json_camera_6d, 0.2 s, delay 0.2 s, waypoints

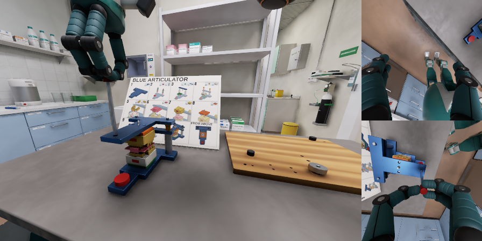R -127 -68 212, -3 98 20, -1 20 -98, 2, tips 0 -10 129, 12 8 130, -12 9 131. L -326 -43 71, 0 97 25, 91 -10 40, 126, tips 0 75 145, 12 -74 147, -12 -74 147. Base. Head -24 14. Camera 208, 0 -97 -25
{"right": {"position": [-0.127, -0.068, 0.212], "rotation": [0.999, 0.033, -0.007, -0.013, 0.198, -0.980], "gripper": 0.002, "thumb": [0.000, -0.010, 0.129], "index": [0.012, 0.008, 0.130], "middle": [-0.012, 0.009, 0.131]}, "left": {"position": [-0.326, -0.043, 0.071], "rotation": [-0.410, -0.225, 0.884, 0.912, -0.103, 0.396], "gripper": 0.126, "thumb": [0.000, 0.075, 0.145], "index": [0.012, -0.074, 0.147], "middle": [-0.012, -0.074, 0.147]}, "base": [0.000, 0.000, 0.000], "head": [-0.419, 0.250]}

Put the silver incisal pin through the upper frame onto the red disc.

{"right": {"position": [-0.127, -0.059, 0.215], "rotation": [0.999, 0.032, -0.007, -0.014, 0.198, -0.980], "gripper": 0.000, "thumb": [0.000, -0.006, 0.126], "index": [0.012, 0.004, 0.128], "middle": [-0.012, 0.003, 0.127]}, "left": {"position": [-0.326, -0.044, 0.071], "rotation": [-0.408, -0.227, 0.884, 0.913, -0.102, 0.395], "gripper": 0.126, "thumb": [0.000, 0.075, 0.145], "index": [0.012, -0.074, 0.147], "middle": [-0.012, -0.074, 0.147]}, "base": [0.000, 0.000, 0.000], "head": [-0.420, 0.250]}
